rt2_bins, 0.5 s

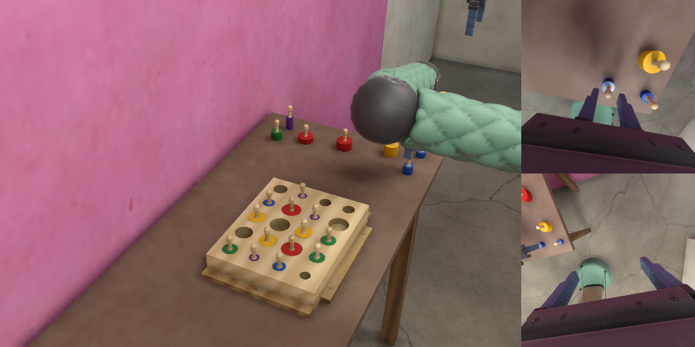R 635 -277 317, 0 0 -100, 14 -99 0, 110. L 639 58 73, 0 0 -100, 14 -99 0, 34. Camera 158 1380 942, 49 -66 -57, -81 -59 -1

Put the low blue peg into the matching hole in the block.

0 128 128 128 128 128 128 0 129 128 108 128 128 128 177
